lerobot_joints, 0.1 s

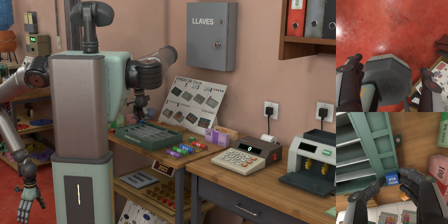R joints 98 9 -115 71 -72 8 111, 628 -85 867, 10 -9 -99, 75 66 1, 34, tips 0 -26 145, 23 24 146, 0 25 147, -23 25 147. L joints 33 63 -121 99 -5 -32 -88, 134 371 508, 0 0 -100, 97 -25 0, 126, tips 0 76 145, 23 -74 147, 0 -74 147, -23 -74 147. Torso joints 710. Base. Camera -1549 -560 1518, 95 14 -26, 15 -99 0
{"right_j1.pos": 98.1, "right_j2.pos": 8.9, "right_j3.pos": -115.4, "right_j4.pos": 70.9, "right_j5.pos": -71.6, "right_j6.pos": 7.8, "right_j7.pos": 111.1, "right_grip.pos": 27, "right_thumb_x.pos": 0.0, "right_thumb_y.pos": -26.2, "right_thumb_z.pos": 145.0, "right_index_x.pos": 23.0, "right_index_y.pos": 24.5, "right_index_z.pos": 146.2, "right_middle_x.pos": 0.0, "right_middle_y.pos": 25.3, "right_middle_z.pos": 146.5, "right_ring_x.pos": -23.0, "right_ring_y.pos": 24.5, "right_ring_z.pos": 146.7, "left_j1.pos": 32.7, "left_j2.pos": 62.6, "left_j3.pos": -121.5, "left_j4.pos": 99.1, "left_j5.pos": -4.6, "left_j6.pos": -32.1, "left_j7.pos": -88.3, "left_grip.pos": 100, "left_thumb_x.pos": 0.0, "left_thumb_y.pos": 75.7, "left_thumb_z.pos": 144.9, "left_index_x.pos": 23.0, "left_index_y.pos": -74.0, "left_index_z.pos": 146.6, "left_middle_x.pos": 0.0, "left_middle_y.pos": -74.0, "left_middle_z.pos": 146.6, "left_ring_x.pos": -23.0, "left_ring_y.pos": -74.0, "left_ring_z.pos": 146.6, "t1.pos": 710.2, "forward.pos": 0.0, "left.pos": 0.0, "turn_left.pos": 0.0}

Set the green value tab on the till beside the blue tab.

{"right_j1.pos": 98.5, "right_j2.pos": 9.2, "right_j3.pos": -115.2, "right_j4.pos": 71.3, "right_j5.pos": -71.9, "right_j6.pos": 8.0, "right_j7.pos": 110.7, "right_grip.pos": 27, "right_thumb_x.pos": 0.0, "right_thumb_y.pos": -26.5, "right_thumb_z.pos": 145.1, "right_index_x.pos": 23.0, "right_index_y.pos": 25.7, "right_index_z.pos": 146.2, "right_middle_x.pos": 0.0, "right_middle_y.pos": 25.2, "right_middle_z.pos": 146.3, "right_ring_x.pos": -23.0, "right_ring_y.pos": 25.7, "right_ring_z.pos": 146.5, "left_j1.pos": 32.7, "left_j2.pos": 62.6, "left_j3.pos": -121.5, "left_j4.pos": 99.1, "left_j5.pos": -4.6, "left_j6.pos": -32.1, "left_j7.pos": -88.3, "left_grip.pos": 100, "left_thumb_x.pos": 0.0, "left_thumb_y.pos": 75.7, "left_thumb_z.pos": 144.9, "left_index_x.pos": 23.0, "left_index_y.pos": -74.0, "left_index_z.pos": 146.6, "left_middle_x.pos": 0.0, "left_middle_y.pos": -74.0, "left_middle_z.pos": 146.6, "left_ring_x.pos": -23.0, "left_ring_y.pos": -74.0, "left_ring_z.pos": 146.6, "t1.pos": 710.3, "forward.pos": 0.1, "left.pos": 0.0, "turn_left.pos": 0.0}
